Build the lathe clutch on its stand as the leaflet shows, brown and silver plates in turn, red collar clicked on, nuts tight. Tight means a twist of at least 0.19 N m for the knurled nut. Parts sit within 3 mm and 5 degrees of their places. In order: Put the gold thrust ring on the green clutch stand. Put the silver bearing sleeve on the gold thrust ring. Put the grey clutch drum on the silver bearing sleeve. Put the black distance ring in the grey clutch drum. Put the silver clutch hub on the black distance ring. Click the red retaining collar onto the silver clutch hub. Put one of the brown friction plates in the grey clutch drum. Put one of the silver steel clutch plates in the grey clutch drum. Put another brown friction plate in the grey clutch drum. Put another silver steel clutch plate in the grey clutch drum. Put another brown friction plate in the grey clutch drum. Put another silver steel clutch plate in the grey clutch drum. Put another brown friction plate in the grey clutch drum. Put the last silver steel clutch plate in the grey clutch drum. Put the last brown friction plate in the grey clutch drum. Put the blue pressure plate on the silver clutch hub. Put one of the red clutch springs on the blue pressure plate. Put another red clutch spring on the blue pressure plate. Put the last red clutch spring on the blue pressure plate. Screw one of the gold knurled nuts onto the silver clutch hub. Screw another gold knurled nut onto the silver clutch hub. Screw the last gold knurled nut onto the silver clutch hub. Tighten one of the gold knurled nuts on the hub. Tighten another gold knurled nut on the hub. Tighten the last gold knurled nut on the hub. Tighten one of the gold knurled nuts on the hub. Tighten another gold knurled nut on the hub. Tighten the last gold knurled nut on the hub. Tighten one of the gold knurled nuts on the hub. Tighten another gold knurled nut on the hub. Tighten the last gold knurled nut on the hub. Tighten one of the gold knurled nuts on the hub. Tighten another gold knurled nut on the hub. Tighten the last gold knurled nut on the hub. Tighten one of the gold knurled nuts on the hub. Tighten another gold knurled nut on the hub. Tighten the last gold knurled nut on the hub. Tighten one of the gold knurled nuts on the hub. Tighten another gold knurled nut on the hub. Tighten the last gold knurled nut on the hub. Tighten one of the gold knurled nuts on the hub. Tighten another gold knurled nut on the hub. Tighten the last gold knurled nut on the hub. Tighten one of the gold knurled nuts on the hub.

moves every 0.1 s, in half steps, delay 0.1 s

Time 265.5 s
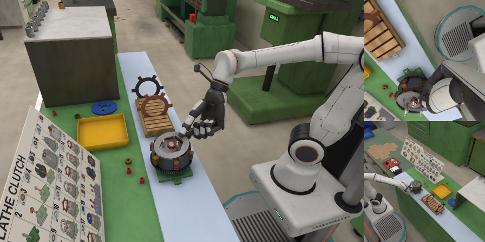C536 R506637418431535437534593514000t521557676i524575678m509564589r485561579l469559572e632557410

hold
hold
R502500499
hold
R502500499502500499500t507526490i505475489
Rt502509497i501491497
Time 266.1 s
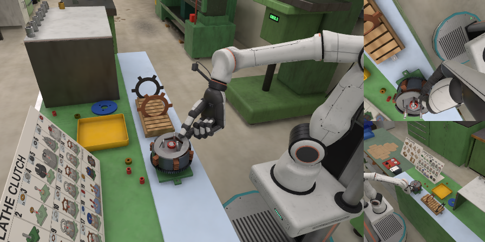C536 R506638418433540438538591518000t521557676i524575678m509564589r485561579l469559572e632556410

R500498500t500499500i500501500l500500501
R500498500t500499500i500501500l500500501
R502496499t500498500i500502500l501500500
R503496501t501498500i500502500l501500500
R503496503t501495500i499507500m500499502r500499502l501499501
